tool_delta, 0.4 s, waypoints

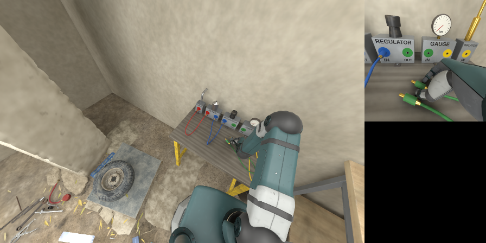R 399 843 468, -27 82 51, 88 -1 48, 14, tips 17 26 124, 15 67 125, 6 44 74. Base. Camera 856, 0 79 62, 100 0 0

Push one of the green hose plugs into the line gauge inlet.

R497500505500499500494t498504500i500494501m500500500 B500500500
